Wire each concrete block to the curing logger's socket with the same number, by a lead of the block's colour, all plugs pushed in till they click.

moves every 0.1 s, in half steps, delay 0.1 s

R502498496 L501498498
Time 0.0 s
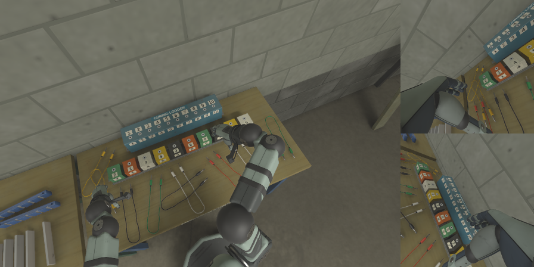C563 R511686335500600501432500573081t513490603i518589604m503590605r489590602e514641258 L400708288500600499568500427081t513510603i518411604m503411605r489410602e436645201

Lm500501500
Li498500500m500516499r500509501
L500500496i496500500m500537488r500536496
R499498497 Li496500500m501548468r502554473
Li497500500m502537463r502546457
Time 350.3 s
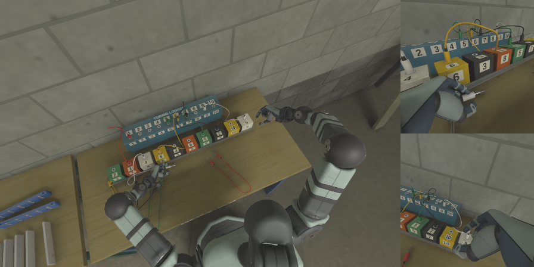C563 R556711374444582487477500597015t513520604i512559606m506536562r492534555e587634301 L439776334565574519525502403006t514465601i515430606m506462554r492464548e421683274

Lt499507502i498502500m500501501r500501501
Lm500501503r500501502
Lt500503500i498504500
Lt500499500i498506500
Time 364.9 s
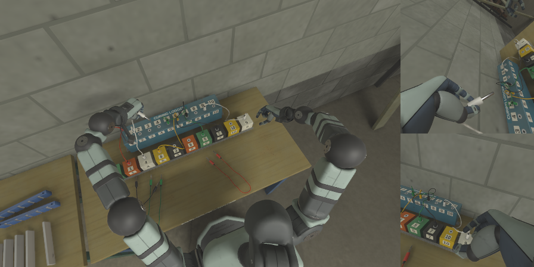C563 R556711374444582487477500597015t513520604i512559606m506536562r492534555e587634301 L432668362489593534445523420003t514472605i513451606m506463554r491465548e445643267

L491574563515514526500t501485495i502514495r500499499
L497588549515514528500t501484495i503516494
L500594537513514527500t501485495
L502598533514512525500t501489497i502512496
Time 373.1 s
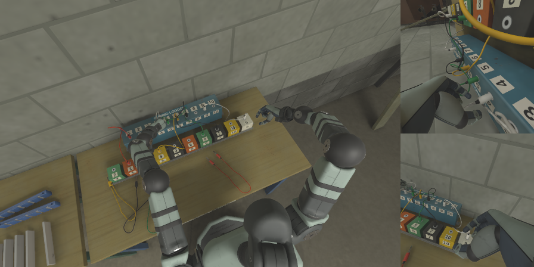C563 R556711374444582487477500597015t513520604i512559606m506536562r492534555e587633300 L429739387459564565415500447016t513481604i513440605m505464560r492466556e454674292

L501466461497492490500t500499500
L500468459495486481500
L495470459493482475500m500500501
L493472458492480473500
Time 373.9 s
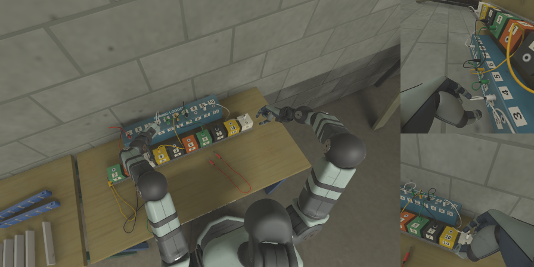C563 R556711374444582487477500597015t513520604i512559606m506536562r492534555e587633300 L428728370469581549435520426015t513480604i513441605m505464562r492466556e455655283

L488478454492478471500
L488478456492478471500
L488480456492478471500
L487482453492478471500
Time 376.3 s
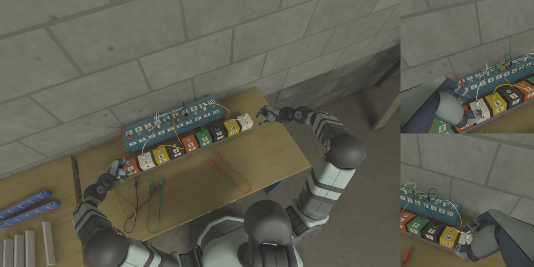C563 R556711374444582487477500597015t513520604i512559606m506536562r492534555e587634301 L413711318550582528549500413015t513480604i513441605m505464562r492466556e440633244

hold
hold
hold
B500506500
B500516501
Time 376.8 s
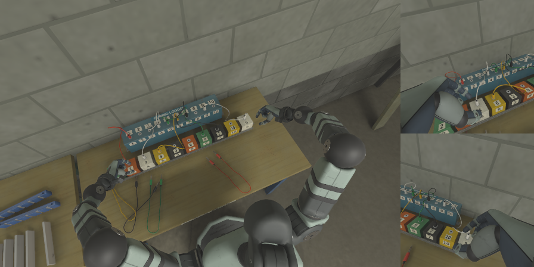C563 R556711374444582487477500597015t513520604i512559606m506536562r492534555e586634300 L413711318550582528549500413015t513480604i513441605m505464562r492466556e439633243

B500527502
B499538503
B499547503
B499555503
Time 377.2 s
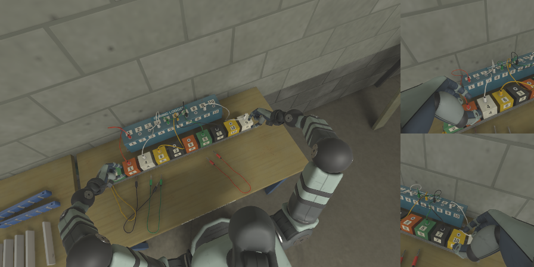C563 R537711367444582486476500597015t513520604i512559606m506536562r492534555e572633295 L395711311550582528549500413015t513480604i513441605m505464562r492466556e425634237

B500559503
B500563503
B499565504
B499563504
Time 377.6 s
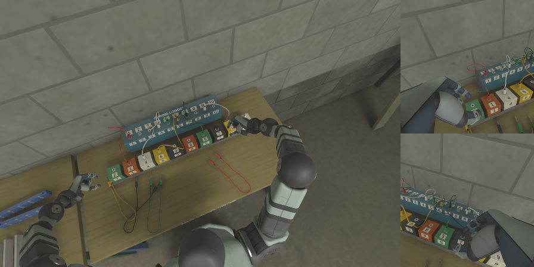C563 R515711359444582486476500597015t513520604i512559606m506536562r492534555e547634286 L373711301550582529550500413015t513480604i513441605m505464562r492466556e401633226

B499560504
B500555503
B499549503
B500540502
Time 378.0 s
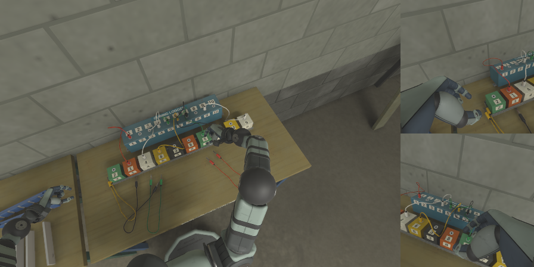C563 R489711348445582485474500597015t513520604i512559606m506536562r492534555e524634277 L347711289550582529551500414015t513480604i513441605m505464562r492466556e379633216

B500530502
B500519501
hold
hold
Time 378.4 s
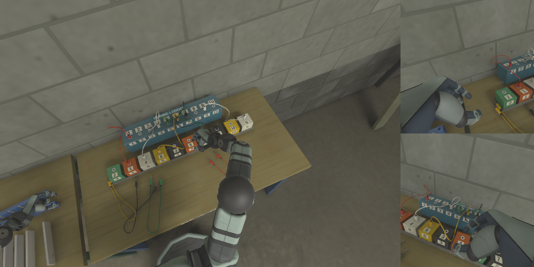C563 R482711345445582485474500597015t513520604i512559606m506536562r492534555e516634274 L341712286550582529551500414015t513480604i513441605m505464562r492466556e371633212

hold
hold
hold
hold
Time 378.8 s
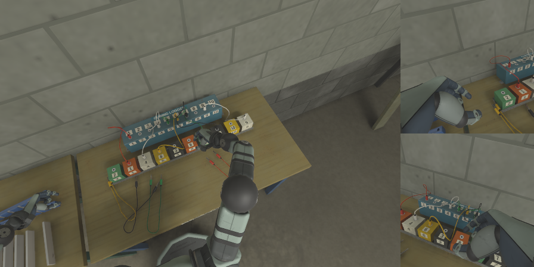C563 R483711346444582485474500597015t513520604i512559606m506536562r492534555e516634274 L342711286549582529551500414015t513480604i513441605m505464562r492466556e371633212

hold
hold
hold
R521512496501512503500
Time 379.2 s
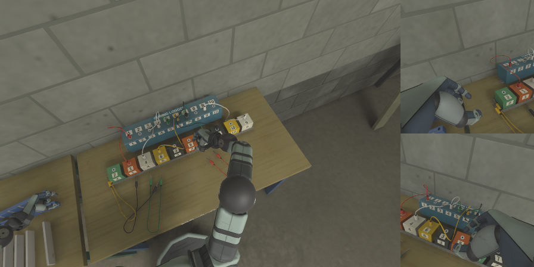C563 R483711346444582485474500597015t513520604i512559606m506536562r492534555e516634274 L342711286549582529551500414015t513480604i513441605m505464562r492466556e371633212

R539526494501524503500
R552544493501534503500
R559558492500538504500
R561568493500538504500
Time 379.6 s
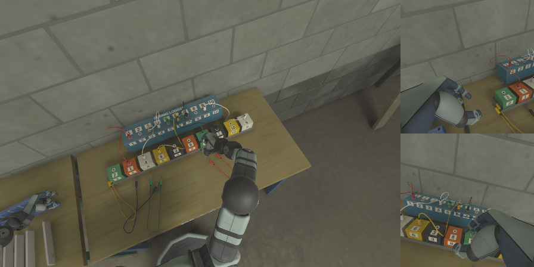C563 R494721345440580501500499600015t513520604i512559606m506536562r492534555e519634274 L342711286549582529551500414015t513480604i513441605m505464562r492466556e371633212

R561572495500538504500
R559574494503540503500
R554576494503540503500
R554576494500540504500
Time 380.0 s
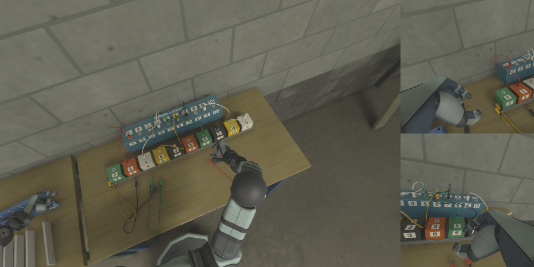C563 R505735345440578517525498597015t513520604i512559606m506536562r492534555e525640280 L342711286549582529551500414015t513480604i513441605m505464562r492466556e371634212

R552578495500538504500
R547578496501538503500
R545582497501540503500
R535580499502540505500
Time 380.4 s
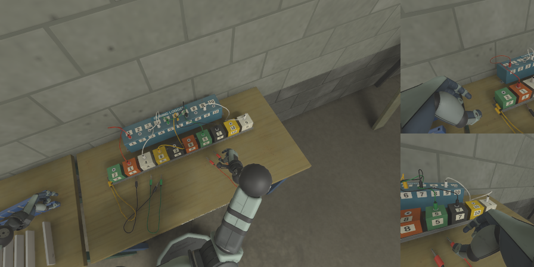C563 R515752345445576533551499586015t513520604i512559606m506536562r492534555e532652288 L342711286549582529551500414015t513480604i513441605m505464562r492466556e371634212

R528576501502538505500
R517564501501534503500
R506546500501526503500
R500522500502516501500
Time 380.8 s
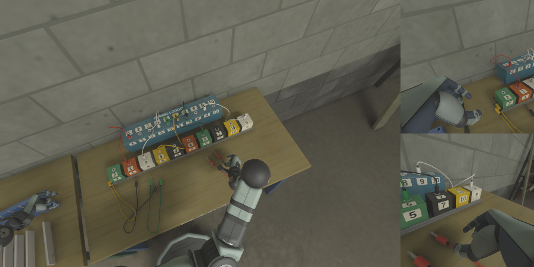C563 R520766346452574547570500571015t513520604i512559606m506536562r492534555e533664296 L342711286549582529551500414015t513480604i513441605m505464562r492466556e371633212

R499506497500506500500
hold
hold
R487504512
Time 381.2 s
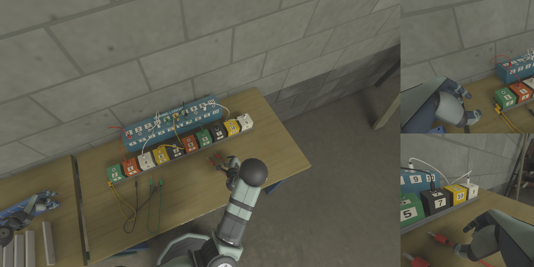C563 R519767346453574548572500569015t513520604i512559606m506536562r492534555e533665296 L342711286549582529551500414015t513480604i513441605m505464562r492466556e371633212

R474510526
R469518533
R472524527
R478530521
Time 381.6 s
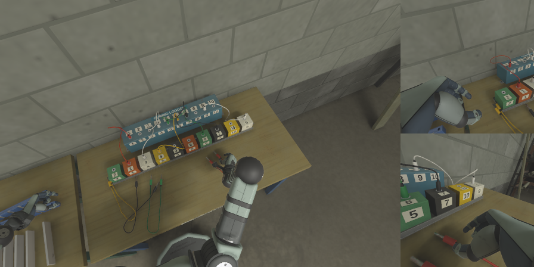C563 R513772353453574548572500570015t513520604i512559606m506536562r492534555e529668300 L342711286549582529551500414015t513480604i513441605m505464562r492466556e371634212

R486530514
R493526508
R497518503
R498510499
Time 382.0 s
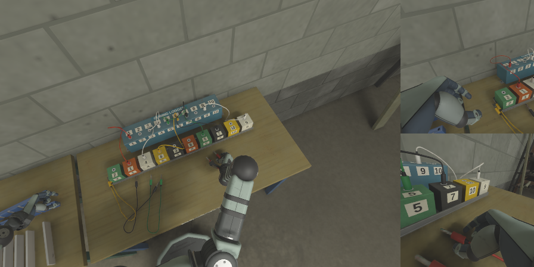C563 R512776355453574549572500569015t513520604i513559605m506536562r492534555e527674302 L342711286549582529551500414015t513480604i513441605m505464562r492466556e371633212

hold
hold
hold
R499502497t500503500i500496500
Rt500504500i500495500
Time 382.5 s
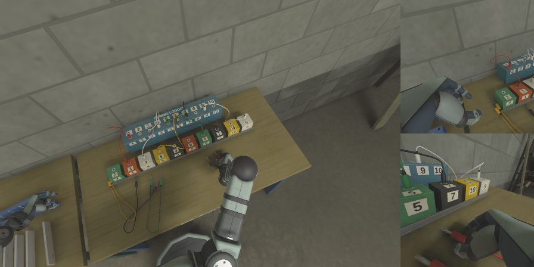C563 R511776355454574549572500569014t513521604i513559606m506536562r492534555e527674303 L342711286549582529551500414015t513480604i513441605m505464562r492466556e371634212

R498500499i500494500
Rt499504500i500494500
Rt499504500i500493499
Ri500493499
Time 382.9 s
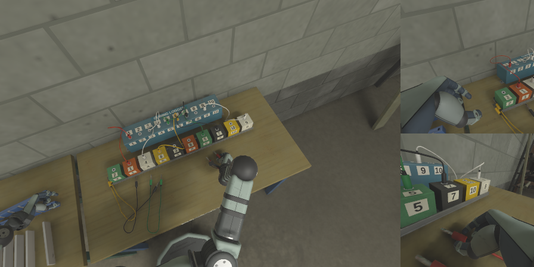C563 R511776355453574549572500569007t513525604i513554606m506536562r492534555e527674302 L342711286549582529551500414015t513480604i513441605m505464562r492466556e371634212

Rt500504500i501493500
Rt499504500i500497500
Rt500504499i501496499
Rt500510497i501491496m500500498r500500498
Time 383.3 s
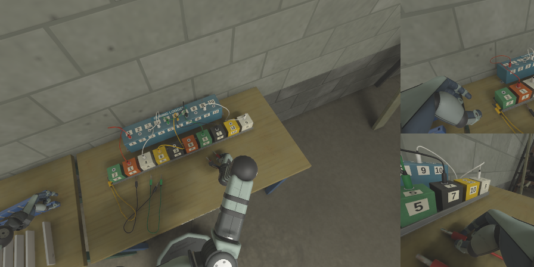C563 R511776355453574548572500569004t513527605i513550606m506536562r492534555e527674302 L342711286549582529551500414015t513480604i513441605m505464562r492466556e371633212

Rt501515494i502486494m500500497
Rr500500497
Rt501516495i503486495m500500497
R502496494t500510497i502490497m500500497r500500498
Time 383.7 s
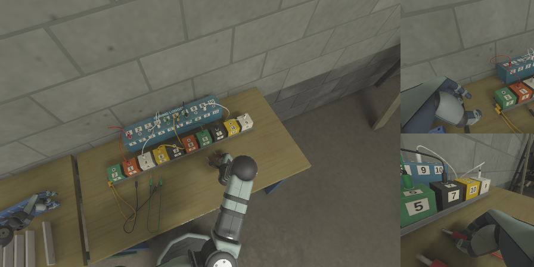C563 R511777355453574548572500570002t513528604i513549605m506536559r492534553e527674302 L342711286549582529551500414015t513480604i513441605m505464562r492466556e371633212

R503490493t500507498i501494498r500500498
R501484492m500500497r500500498
R499480491501500498500r500500498
R498472488500494489500r500501498
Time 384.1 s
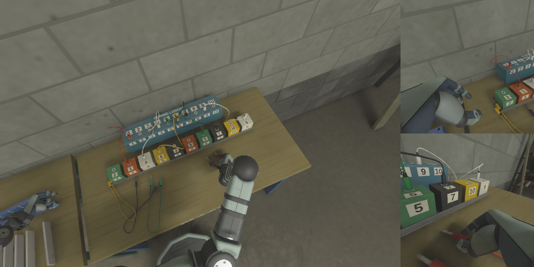C563 R511773353454575548572499570003t513528604i513550605m506536555r492534550e528671301 L342711286549582529551500414015t513480604i513441605m505464562r492466556e371633212

R496466488501486481500
R495460487502480473500
R490456487502478468500
R487456488502478468500
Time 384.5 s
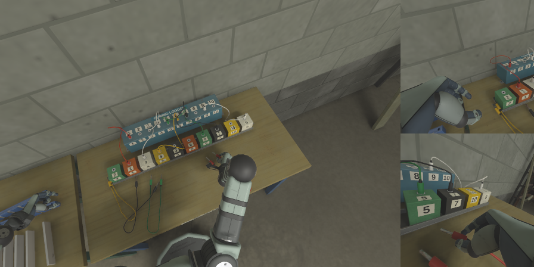C563 R510767351462582544561487578003t513528604i513550605m506536555r492535549e522663299 L342711286549582529551500414015t513480604i513441605m505464562r492466556e371633212

R485456489502478468500
R484458491502478468500
R481458494502476468500
R476460495500476468500
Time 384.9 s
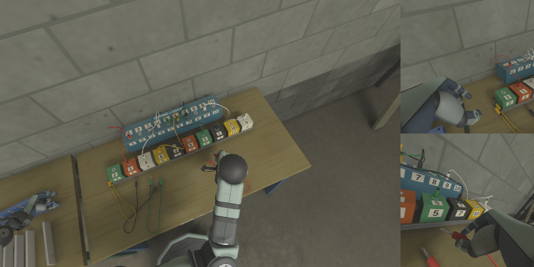C563 R506757350477589539540472587003t513528604i513550605m506536555r492535549e514654296 L342711286549582529551500414015t513480604i513441605m505464562r492466556e371633212

R475460498500478468500
R472462499502478468500
R471464501502478468500
R469466502502478468500
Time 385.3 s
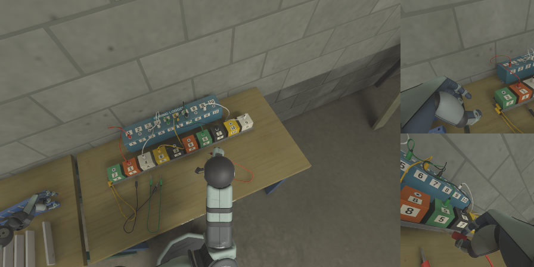C563 R501750350490592538521465591003t513528604i513550605m506536555r492535549e503647291 L342711286549582529551500414015t513480604i513441605m505464562r492466556e371633212

R467468506502476468500
R467470508502476468500
R466472510502478468500
R463474511502478468500
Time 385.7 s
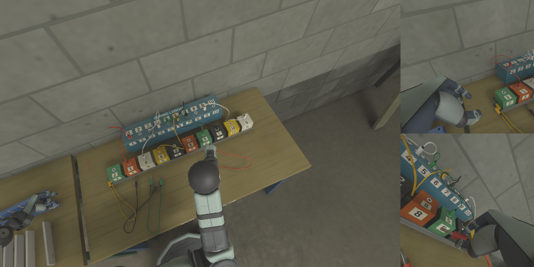C563 R494744352506592538497462592003t513528604i513550605m506536555r492535549e493643286 L342711286549582529551500414015t513480604i513441605m505464562r492466556e371633212

R462476513502478468500
R462478513501478470500
R463482515500476468500
R465486518500476468500t501506499m500501499
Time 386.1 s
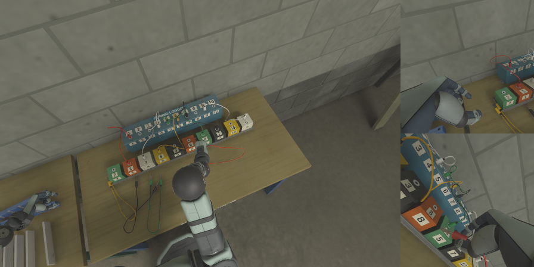C563 R487739355520589542473464589003t513528604i513550605m506536555r492535549e483642282 L342711286549582529551500414015t513480604i513441605m505464562r492466556e371633212

R462488519502478468500
R461490521502478468500
R463494522502476468500
R465498522501476470500
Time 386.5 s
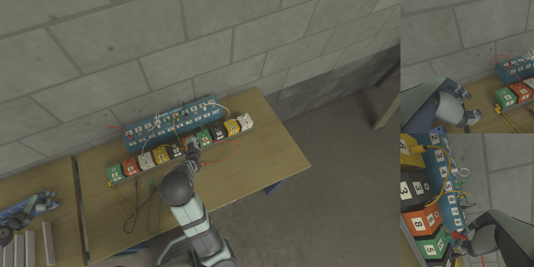C563 R477737360535581548448474581004t513527605i513549605m506537554r492535549e475644280 L342711286549582529551500414015t513480604i513441605m505464562r492466556e371633212

R466502525501478470500e477520508
R470508527502478468500e489522515
R472514527502478468500e486526518
R475518529502476468500e485530520
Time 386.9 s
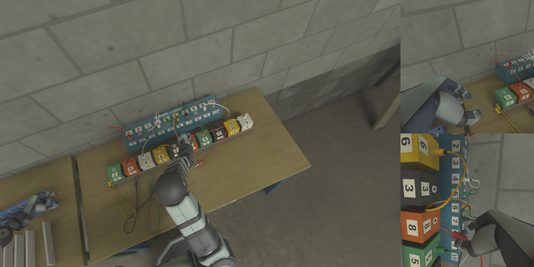C563 R471739366544571555431487571004t513527605i513549605m506537554r492535549e472648282 L342711286549582529551500414015t513480604i513441605m505464562r492466556e371634212

R480520528501476470500e496530526
R486524524502480473500e498530527
R491524522502484479500
R496520516501490487500
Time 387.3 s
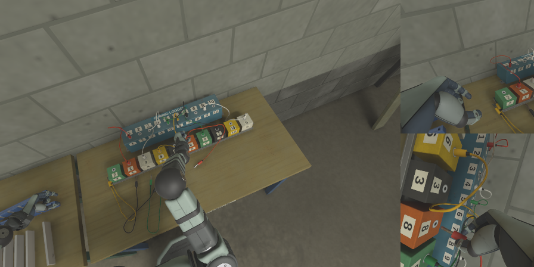C563 R468743371548562562422499562004t513527605i513549605m506537554r492535549e470654287 L342711286549582529551500414015t513480604i513441605m505464562r492466556e371633212

R498514510
R500506504
hold
hold
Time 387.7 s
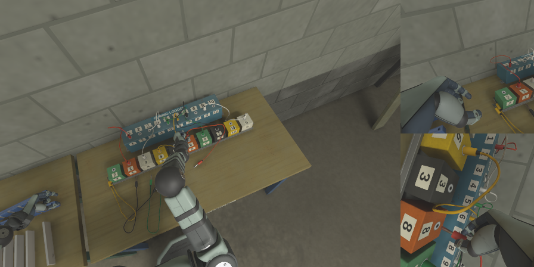C563 R467745373548561563421501561004t513527605i513549605m506537554r492535549e470656288 L342711286549582529551500414015t513480604i513441605m505464562r492466556e371633212

hold
R502504496503500499500
R502508494504500495500
R502512496
R503512499
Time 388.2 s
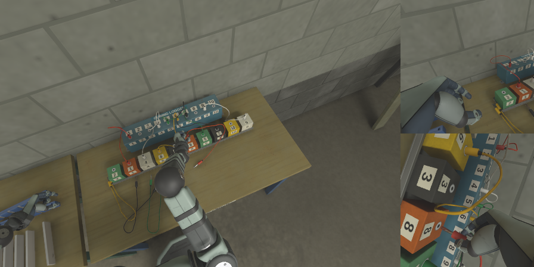C563 R467747373549559564421501561004t513527605i513549605m506537554r492535549e468658288 L342711286549582529551500414015t513480604i513441605m505464562r492466556e371633212

R503510499
R503508497
hold
hold
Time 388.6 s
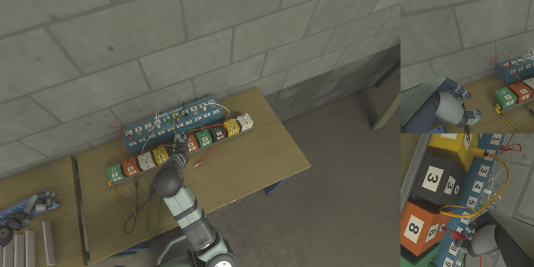C563 R468749373550559563421501561004t514527605i513549605m506537554r492535549e468659289 L342711286549582529551500414015t513480604i513441605m505464562r492466556e371633212

hold
R500500500498500499500t500509497i501491497r500501499
R500504500499500497500m500500499
R503510499t500510497r500501498
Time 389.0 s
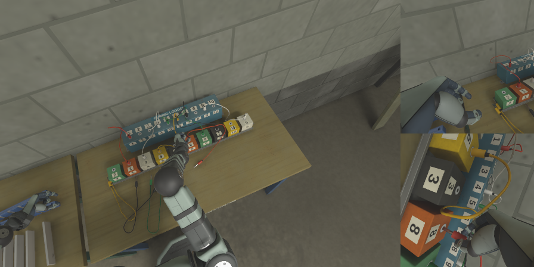C563 R467749373550559563421502561003t514528605i513549605m506537554r492536548e468660289 L342711286549582529551500414015t513480604i513441605m505464562r492466556e371633212

R503512499
R503514499
R503516499
R503518497t502511496i502489496
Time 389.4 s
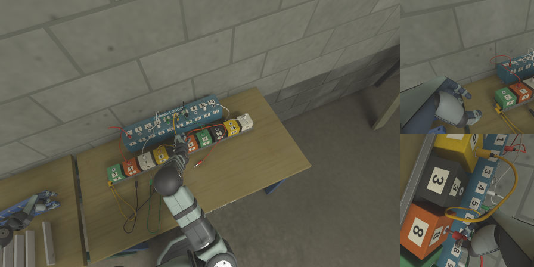C563 R467752373550559563421502561003t512528604i513550605m506537553r492536547e467662290 L342711286549582529551500414015t513480604i513441605m505464562r492466556e371633212

R504518495t503513496i502487495
R503512497t503515495i503485494
Rt503516494i503483493
Rt504518493i504482492
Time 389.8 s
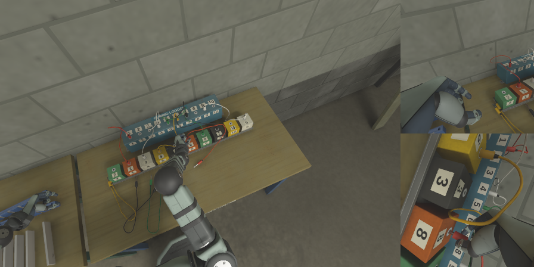C563 R467753373550558564421502561002t512528604i513549605m506537553r492536547e467663291 L342711286549582529551500414015t513480604i513441605m505464562r492466556e371633212

Rt504519493i503481492
Rt503514495i503485494
R503504497t501505499i501495499
R504500495t499500500i498500500
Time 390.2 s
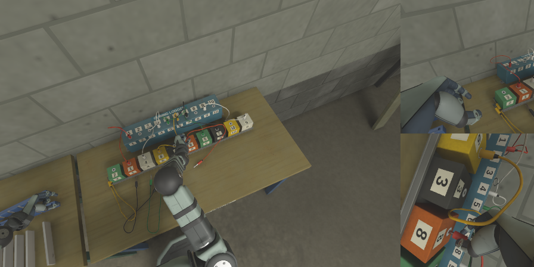C563 R467753373550558564421502561003t512528604i514549605m506537553r492536547e467663291 L342711286549582529551500414015t513480604i513441605m505464562r492466556e371633212

Rt500499500i499501500
R504496500497500501500t500499500
R505478504495500507500t500499500i500500499
R507462509493500512500t501503499i500497499m499499509r500498509
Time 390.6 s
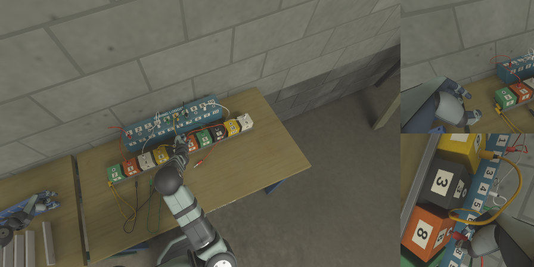C563 R467751373549561562421502561006t512526604i513551605m506537553r492536547e468661290 L341711286549582529551500414015t513480604i513441605m505464562r492466556e371633212

R506470507t501510497i501491497m499499508r500498507
R503488503498500504500t501511497i501490497m500500503r500499503
R502500501t501510497i502490497m500500497r500500498
Rt501506498i501495498m500500497
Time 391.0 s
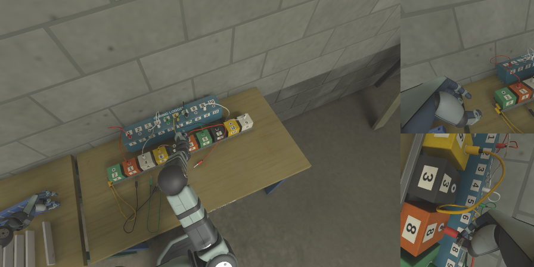C563 R468748374547564561421500561000t513531603i514546604m505537558r492534552e471658290 L342711286549582529551500414015t513480604i513441605m505464562r492466556e371633212

Rm500500497r500500498
Rm500500497r500500498
hold
R503502499m500500498r500501498
R502510496m500501498
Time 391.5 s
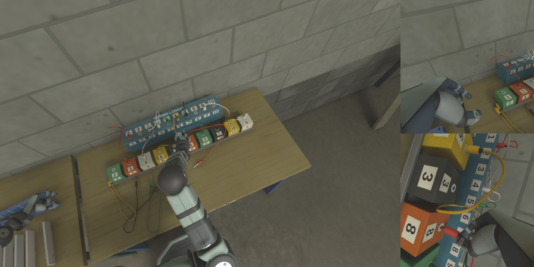C563 R468748374547564561421500561000t513532603i514546604m505537554r492534549e471658290 L342711286549582529551500414015t513480604i513441605m505464562r492466556e371633212

R502520494r500501498
R500528494t501507498i501493498
R501534492t502509497i501490497r500501499
R502538490t503511496i502488495
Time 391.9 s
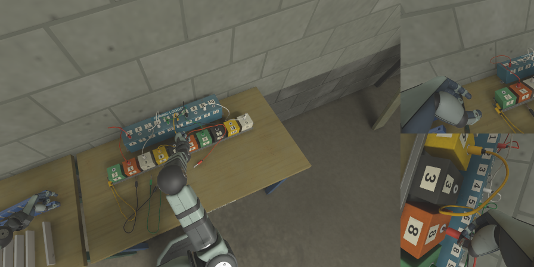C563 R468750374547563562421499561000t510532603i514547604m505538553r492535547e470660291 L342711286549582529551500414015t513480604i513441605m505464562r492466556e371633212

R505546489t504513495i502486494
R503542493t505516494i503484493
R503538488t505517494i503484493
R503538488
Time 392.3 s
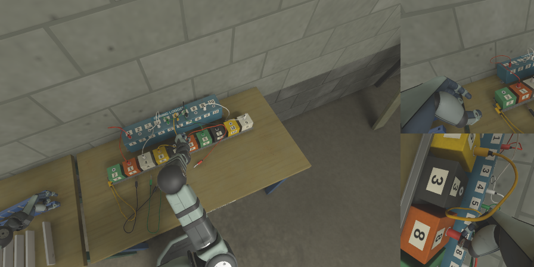C563 R468752374547562563421498561000t509532603i514546604m505537553r492536547e469662292 L342711286549582529551500414015t513480604i513441605m505464562r492466556e370633213

hold
R504528495i503483492
R505516498
R504504502
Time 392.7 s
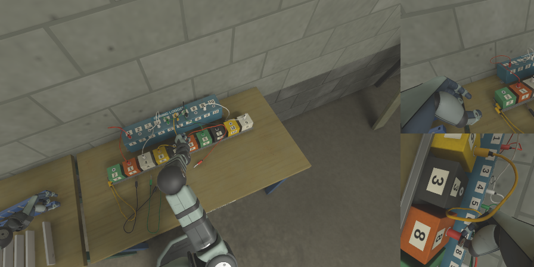C563 R468752374547562563421498561000t509532603i514546604m505537553r492536547e470662292 L342711286549582529551500414015t513480604i513441605m505464562r492466556e370634213

R504496502
R504496502
hold
hold
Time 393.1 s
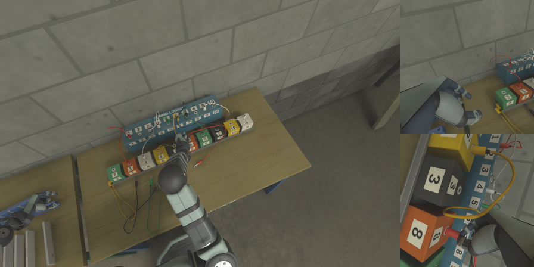C563 R468751374547564561421500561000t512532604i516545604m505537553r492536547e470660291 L342711286549582529551500414015t513480604i513441605m505464562r492466556e371633212

R503498499
Rt503518493i501484493
hold
Rt502512496i500490496
Rt501508498i499494498
R504500500
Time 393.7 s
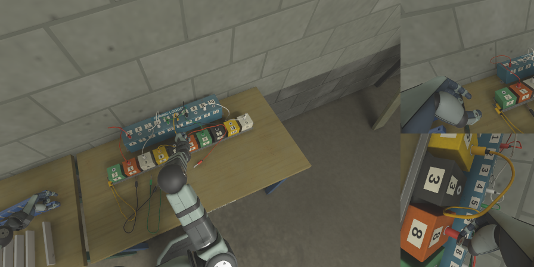C563 R468751374547564561421500561000t512531604i514545604m505537553r492536547e470660291 L342711286549582529551500414015t513480604i513441605m505464562r492466556e371633212

hold
Rt502511496i502491496
Rt501509497i501492497
Rt501507498i501494498
R503498499t501499499i500502500m500500502r500499503
Rt500491500i499510500m500499506r500498506
Rt500488501i499513501
